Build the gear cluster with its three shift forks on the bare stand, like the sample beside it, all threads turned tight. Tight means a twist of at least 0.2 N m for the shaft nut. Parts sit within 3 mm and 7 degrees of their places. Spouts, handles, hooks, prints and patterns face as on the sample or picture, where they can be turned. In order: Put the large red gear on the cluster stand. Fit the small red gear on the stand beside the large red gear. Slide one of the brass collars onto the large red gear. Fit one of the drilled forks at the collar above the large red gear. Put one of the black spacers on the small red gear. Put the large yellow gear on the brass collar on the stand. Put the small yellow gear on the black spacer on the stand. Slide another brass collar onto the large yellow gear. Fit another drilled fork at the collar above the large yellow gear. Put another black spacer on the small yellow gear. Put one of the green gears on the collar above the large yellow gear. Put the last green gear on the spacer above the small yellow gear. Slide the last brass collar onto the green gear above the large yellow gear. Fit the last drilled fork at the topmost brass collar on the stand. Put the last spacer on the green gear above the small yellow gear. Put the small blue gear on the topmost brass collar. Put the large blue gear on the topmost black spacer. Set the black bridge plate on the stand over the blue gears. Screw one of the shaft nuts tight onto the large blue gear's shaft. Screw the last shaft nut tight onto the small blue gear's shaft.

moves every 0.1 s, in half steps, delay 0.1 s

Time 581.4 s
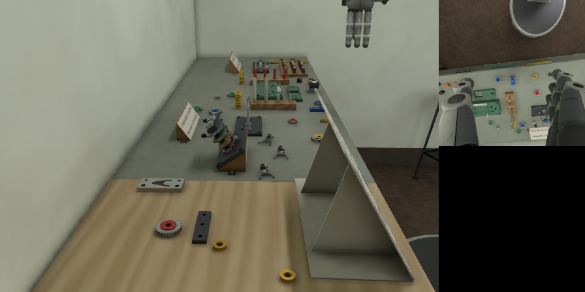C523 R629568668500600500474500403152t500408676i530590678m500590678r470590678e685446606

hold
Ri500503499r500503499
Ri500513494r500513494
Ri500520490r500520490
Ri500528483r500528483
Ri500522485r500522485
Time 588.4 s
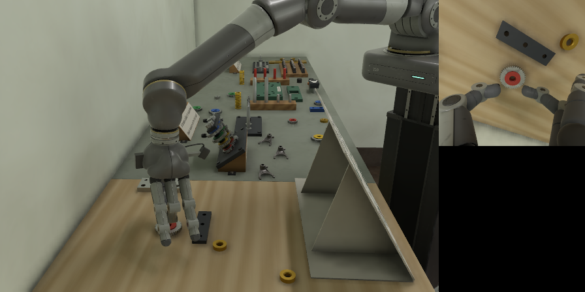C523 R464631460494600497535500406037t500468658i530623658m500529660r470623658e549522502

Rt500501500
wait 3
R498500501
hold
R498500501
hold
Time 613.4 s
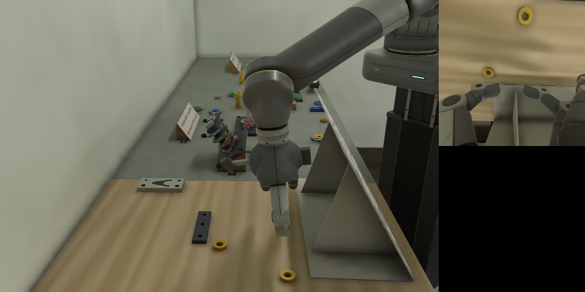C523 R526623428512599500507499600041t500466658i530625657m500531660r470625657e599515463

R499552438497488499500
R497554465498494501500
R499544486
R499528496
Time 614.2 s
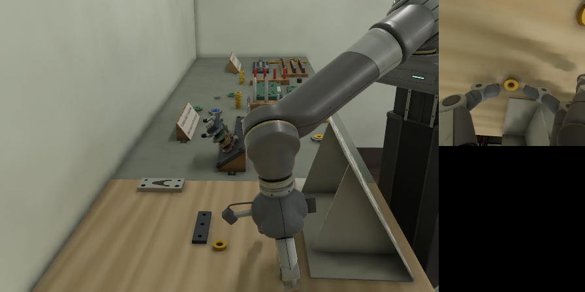C523 R526637416513599500499500600041t500466658i530625657m500531660r470625657e594527463

hold
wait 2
R498498501
R496498501
hold
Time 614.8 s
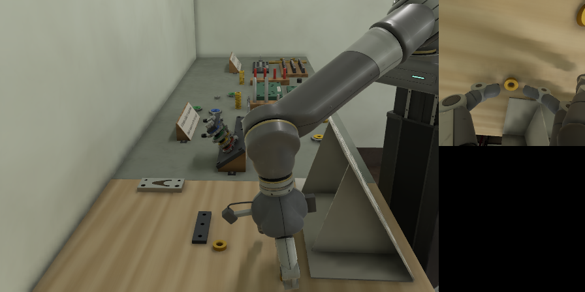C523 R526637416513599500499500600041t500466658i530625657m500531660r470625657e594527463

hold
hold
R502512499500498500500t500506500m500494500
R504524500
R504520500
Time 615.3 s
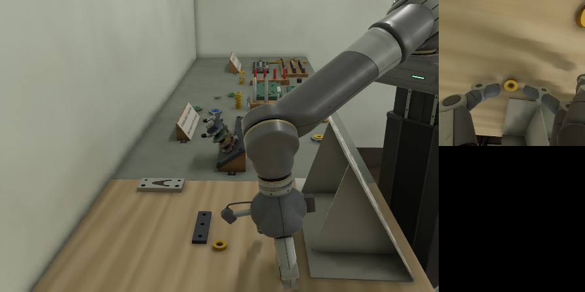C523 R526639416513599500498500600037t500468658i530625657m500528660r470625657e594529463

R503508501t500504500m500494500
R503502501m500495500
Rt500503500m500494500
Rt500503499m500494499
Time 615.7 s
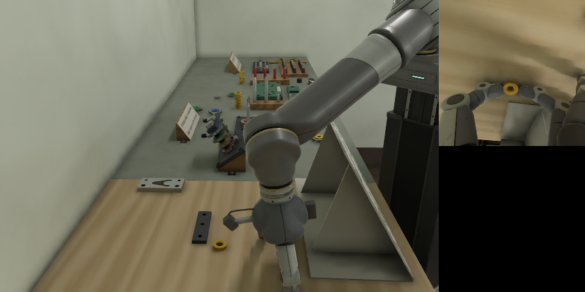C523 R526641417513599500498500600026t500473659i530625657m500522660r470625657e594529463

Rt500499499m500499499
Rt500502498i500498502m500496497r500499501
Ri500494505m500495497r500497503
Rt500503499i500493506r500495504
Ri500492506m500495499r500495504
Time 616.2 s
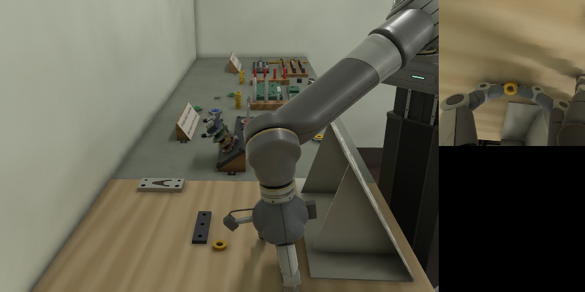C523 R526641416513599500498500600022t500474658i530621660m500520659r470623659e594529463

R500498500t500503499i500493505r500496503
R500494500r500495504
R500480500t500504499i500495504m500494498r500494504
R500464504t500505498i500495504m500493497r500494504
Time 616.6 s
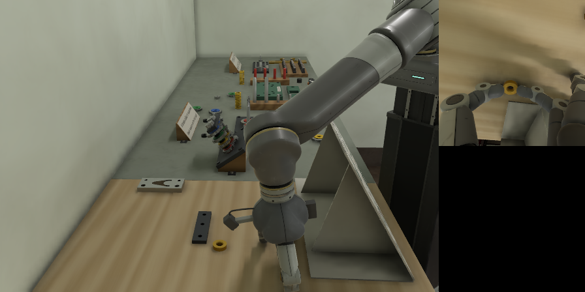C523 R527640417513599501498500600022t500474658i530615665m500519660r470617664e594528463

R499446524500504500500t500506498i500495504m500492497r500494504
R497438548500508500500i500494504m500491496r500494504e521440498
R498450576499512498500t500507497i500495503r500493504e522438502
R499472597501514497500i500496502m500489495r500493504
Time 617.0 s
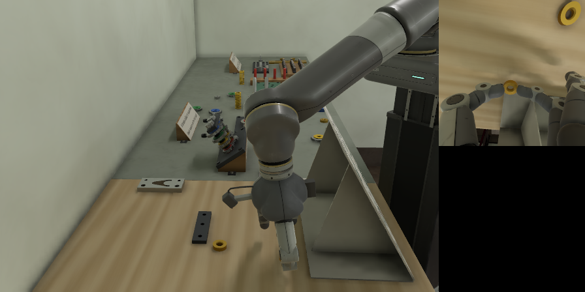C523 R526628424512599499502501600022t500474658i530609669m500519661r470609669e599515463

R497484607502516499500t500508497i500495503r500494504
R499488606502516499500i500494503m500488494r500494503
R499488606502516499500t500508496i500493504m500487493r500494503
R499488606502516499500i500494503r500494503
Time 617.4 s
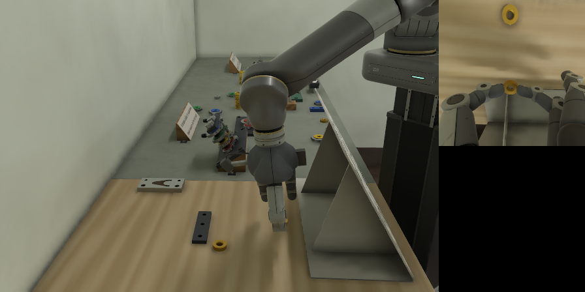C523 R526625447513599497515501599022t500474659i530602673m500519661r470601673e600504465

R499488606502516499500i500494503r500496502
R499488606502516499500e491472514
R497488607502516499500
R497488607502516499500i500498501r500498501
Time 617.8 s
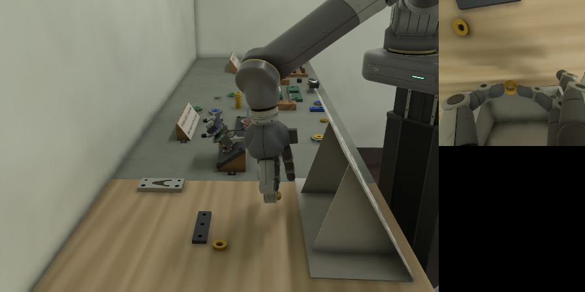C523 R526622470512599496527500596022t500474659i530596676m500519661r470597675e598497469

R499488606502516499500
R499486606502516499500
R498486604502516499500
R498488604500516500500
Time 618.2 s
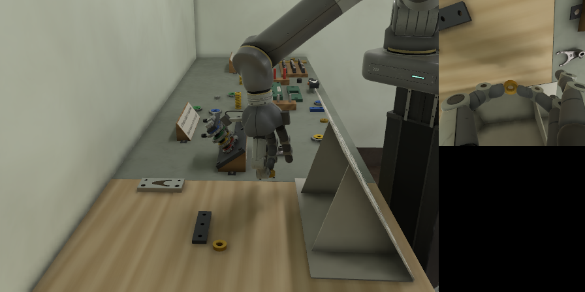C523 R525619494512599495539500592022t500474659i530595676m500519661r470595676e592491475

R497488607500516500500
R497486607502516499500e462490530
R499488606502516499500e462494530
R500488605502516499500
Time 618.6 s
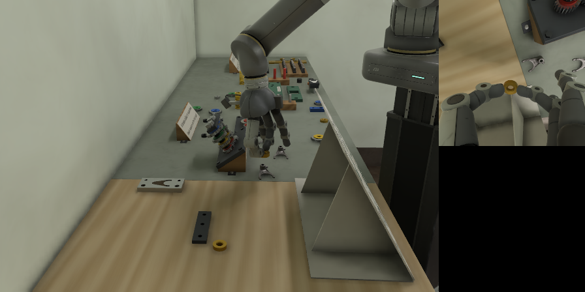C523 R525617517511599493550500587022t500474659i530595676m500519661r470595676e583487482

R499486606502516499500
R499488606500516500500
R499488606500516500500
R497488607502516499500
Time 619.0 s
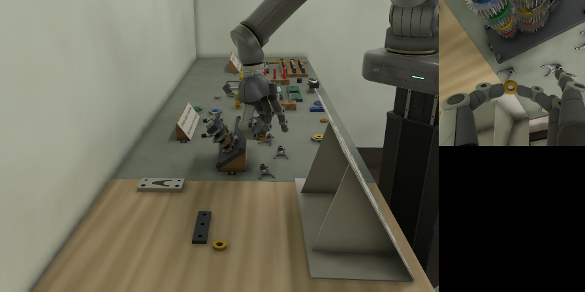C523 R525614541510599492560500580022t500474659i530595676m500519661r470595676e572485493

R496488605502516499500
R498488604500516500500
R499488606500516500500
R499486606502516499500e456508558
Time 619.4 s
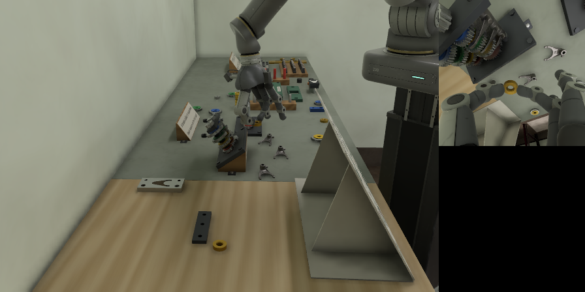C523 R524611564509599490570500572022t500474659i530595676m500519661r470595676e562485506

R499486606503516501500e459512559
R498488604503516501500e460510567
R500488605500516500500e461510571
R499488606500516500500
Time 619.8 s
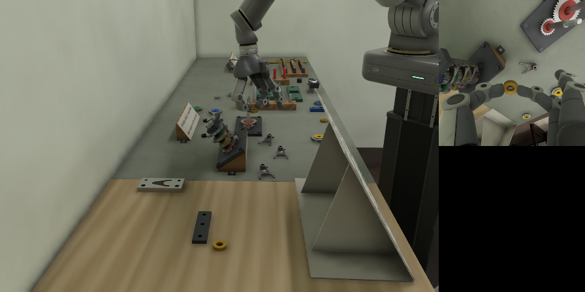C523 R524608587508599490578500563021t500474659i530595676m500519661r470595676e553487521

R499488606501516502500
R498488604503516501500
R498486604502516499500
R498488600500514500500
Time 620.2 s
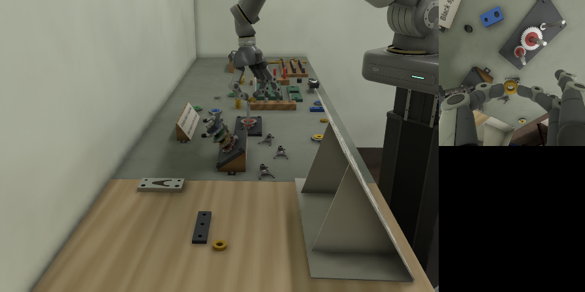C523 R523606611507599489585500552021t500474659i530595676m500519661r470595676e546491538

R499496586501512502500
R501502568501510502500
R499508541501508502500
R500512522
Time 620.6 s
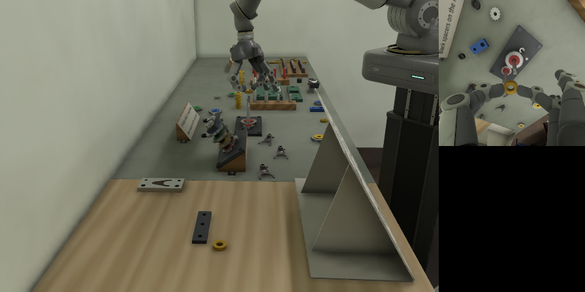C523 R523605628506599488590500544022t500474659i530595676m500519661r470595676e543494551

R500508506
R500502500502500499500
hold
R500500500
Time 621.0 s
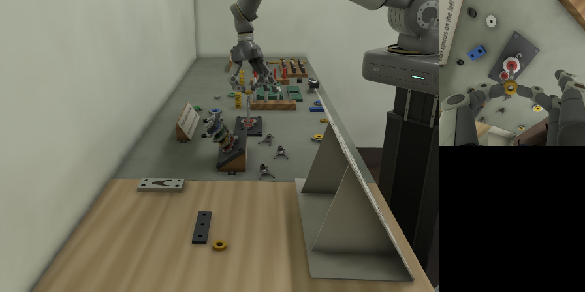C523 R523607630506599489590500544022t500474659i530595676m500519661r470595676e543495552

hold
hold
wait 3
R502500499
hold
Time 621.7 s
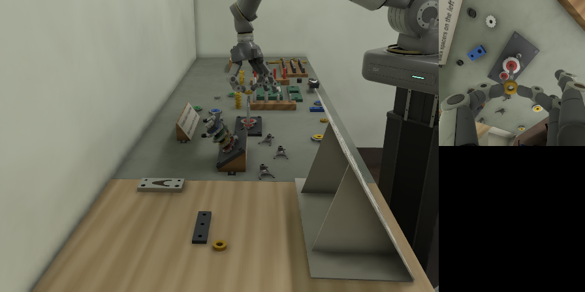C523 R523607630506599489590500544022t500474659i530595676m500519661r470595676e543495552

hold
hold
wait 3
R501510502
R501524502
